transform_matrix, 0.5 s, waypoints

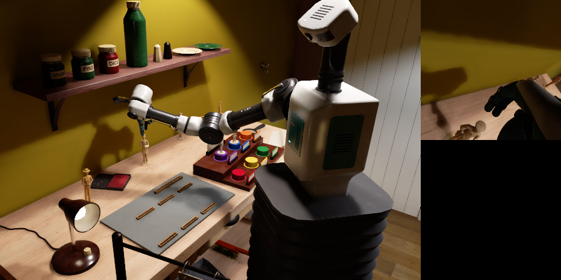R 481 -637 1051, 1 -3 -100, -16 -99 3, 45, tips 15 17 124, 23 76 126, 7 77 125, -10 40 66, -22 39 59. Base. Camera 503 857 1684, -19 -89 -42, -98 20 2
matrix: 0.988 -0.155 0.013 0.481 -0.155 -0.987 -0.030 -0.637 0.017 0.027 -0.999 1.051; gripper: 0.045; thumb: 0.015 0.017 0.124; index: 0.023 0.076 0.126; middle: 0.007 0.077 0.125; ring: -0.010 0.040 0.066; little: -0.022 0.039 0.059
base: 0.000 0.000 0.000

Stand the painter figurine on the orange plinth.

matrix: 0.973 -0.231 -0.005 0.485 -0.231 -0.973 0.014 -0.641 -0.008 -0.012 -1.000 0.998; thumb: 0.015 0.016 0.124; index: 0.023 0.077 0.125
base: 0.000 0.000 0.001
